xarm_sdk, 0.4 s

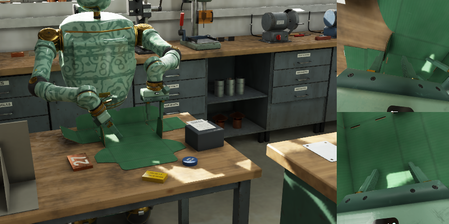R 575 -39 18, 0 54 -84, 100 -1 0, 80. L 629 116 88, 1 -3 -100, 2 -100 3, 46. Base. Camera 2154 -378 644, -89 32 -32, 35 94 -2
right.set_servo_cartesian([574.9, -38.7, 18.1, 179.9, -32.8, 89.8])
right.set_gripper_position(618)
left.set_servo_cartesian([629.3, 116.4, 87.5, 178.5, -0.7, 1.2])
left.set_gripper_position(354)
base.move(0.0, 0.0, 0.0)

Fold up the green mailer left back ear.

right.set_servo_cartesian([574.7, -37.9, 6.7, 179.9, -32.2, 90.0])
right.set_gripper_position(617)
left.set_servo_cartesian([630.7, 66.0, 49.9, 177.3, 0.0, 0.7])
left.set_gripper_position(347)
base.move(0.0, -0.1, 0.0)
